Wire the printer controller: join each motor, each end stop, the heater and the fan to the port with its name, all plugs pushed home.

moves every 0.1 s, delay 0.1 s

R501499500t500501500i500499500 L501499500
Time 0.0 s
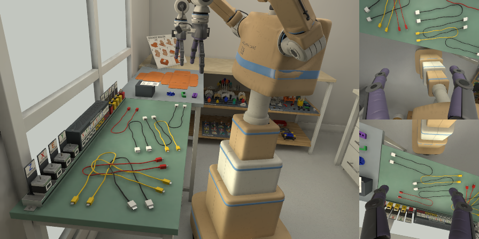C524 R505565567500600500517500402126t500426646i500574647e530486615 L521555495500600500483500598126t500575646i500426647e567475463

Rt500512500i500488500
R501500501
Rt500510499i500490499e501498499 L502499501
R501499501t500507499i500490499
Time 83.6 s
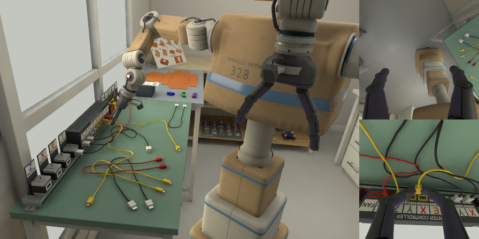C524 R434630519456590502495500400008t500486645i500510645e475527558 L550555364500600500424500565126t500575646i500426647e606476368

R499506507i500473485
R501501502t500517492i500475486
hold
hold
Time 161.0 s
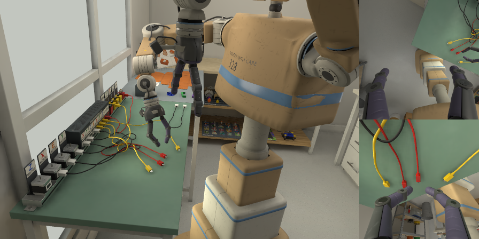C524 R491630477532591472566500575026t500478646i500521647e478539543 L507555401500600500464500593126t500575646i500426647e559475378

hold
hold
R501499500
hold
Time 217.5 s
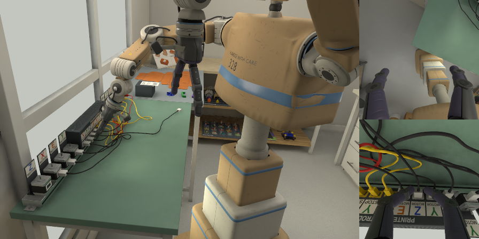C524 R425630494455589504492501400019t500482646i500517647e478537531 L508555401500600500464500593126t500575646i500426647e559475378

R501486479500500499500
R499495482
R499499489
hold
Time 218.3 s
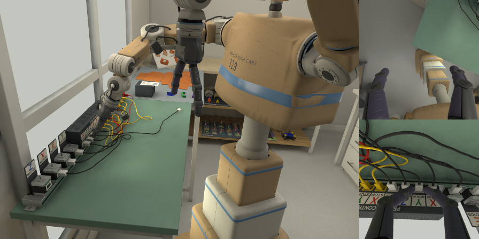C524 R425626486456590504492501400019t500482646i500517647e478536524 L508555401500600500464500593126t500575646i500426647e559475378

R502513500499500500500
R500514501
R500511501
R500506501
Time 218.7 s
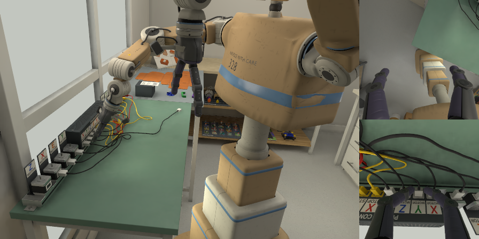C524 R424631486457590503492500400019t500482646i500517647e479540523 L508555401500600500464500593126t500575646i500426647e559475378

hold
hold
Rt500505500i500495500
hold
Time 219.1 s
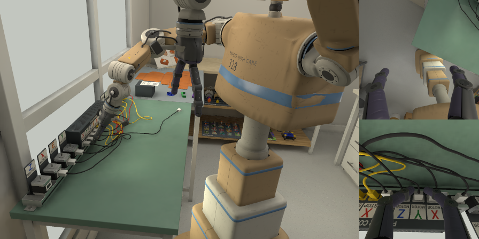C524 R424633486456590503492500400017t500483646i500516647e479541523 L508555401500600500464500593126t500575646i500426647e559475378

Rt500505500i500495500
Rt500505500i500495500
Rt500505500i500495500
Rt500505500i500494500
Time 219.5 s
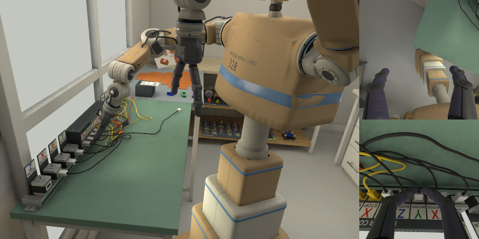C524 R424633486456590503492500400004t500490646i500510647e479541523 L508555401500600500464500593126t500575646i500426647e559475378

Rt500501500i500494500
R499498501t500504499i500495498
R497498502t500509496i500488494
R495497503t500514494i500483491
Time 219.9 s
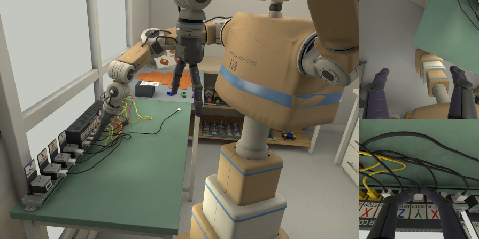C524 R424633486457590503492500400001t500491647i500509647e479541523 L508555401500600500464500593126t500575646i500426647e559475378

R493497503i500482491
R491496504
R489496504
hold
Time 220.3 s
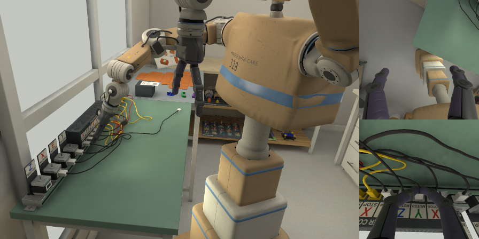C524 R424632486458591503493500400000t500492646i500509647e480541522 L508555401500600500464500593126t500575646i500426647e558475378

R490497504
R495498502
R500499500
R501499500t500507496i500488494
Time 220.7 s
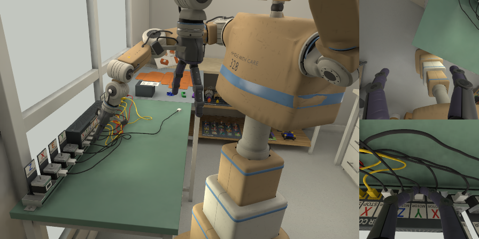C524 R424632486457590503492500400000t500492646i500509647e480541522 L508555401500600500464500593126t500575646i500426647e558475378

Rt500498499i500499498
Rt500492500i500507500
Rt500491500i500509500
R501498501t500492501i500510501
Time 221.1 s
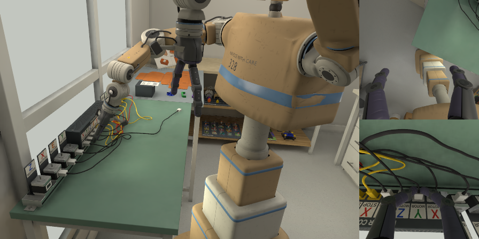C524 R424633486457590503492500400010t500485646i500512646e479541523 L507555401500600500464500593126t500575646i500426647e558475378

Rt500497500
Ri500502500
Rt500501500i500499500
hold
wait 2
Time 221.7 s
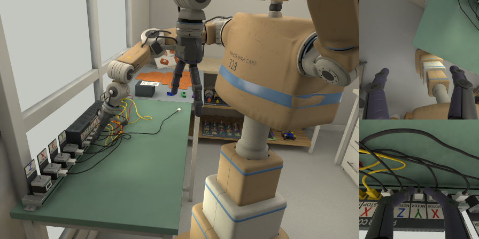C524 R423633486456590503492500400018t500483646i500517647e479541523 L508555401500600500464500593126t500575646i500426647e559475378

R503494500e499496495
R505489502
R508481509
R510476519
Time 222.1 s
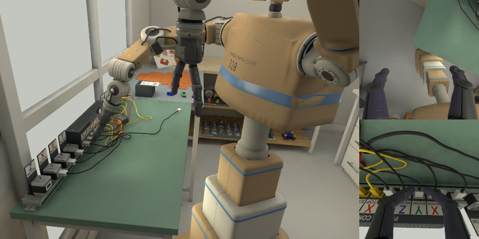C524 R425629487456590503492500400018t500483646i500517647e478537526 L508555401500600500464500593126t500575646i500426647e559475378

R510482531
R507492539
R503500533
R500505522
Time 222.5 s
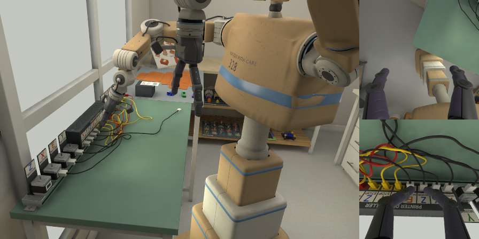C524 R427624501456590503492499400018t500483646i500517647e477533541 L508555402500600500464500593126t500575646i500426647e559475378

R500504510
hold
hold
R502498500
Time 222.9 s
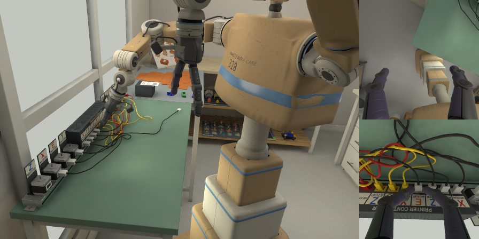C524 R426626504456590503492500400018t500483646i500517647e477534543 L508555401500600500464500593126t500575646i500426647e559475378

R502500500
R501506501
R501512501
R500513501
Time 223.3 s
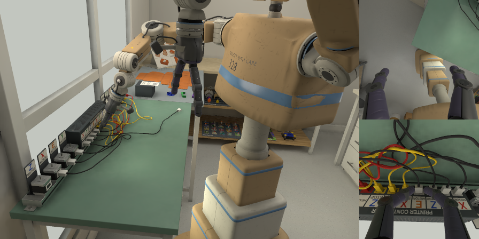C524 R426629504457590503492500400018t500483646i500517647e478536543 L508555401500600500464500593126t500575646i500426647e559475378

R500510501
R500505501
hold
hold
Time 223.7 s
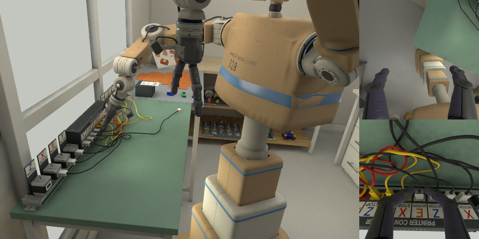C524 R426632504456590503492500400018t500483646i500517647e478538542 L508555401500600500464500593126t500575646i500426647e559475378

Rt500505500i500495500
hold
Rt500506500i500495500
Rt500506500i500495500
Rt500505500i500495500
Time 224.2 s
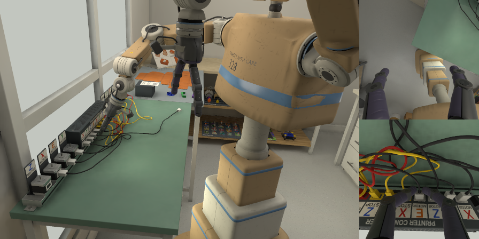C524 R426632504456590503492500400007t500489646i500512647e478538542 L508555401500600500464500593126t500575646i500426647e559475378

Rt500506500i500495500
Rt500502499i500498499
R499499499t500507497i500491496
R497499499t500511495i500484493
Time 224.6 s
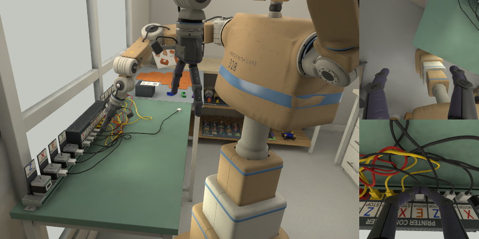C524 R426632504456590503492500400002t500492647i500510647e478538542 L508555401500600500464500593126t500575646i500426647e559475378

R494499499t500513494i500481492
R492498499e499499490
R490498500500501501500
R489498499
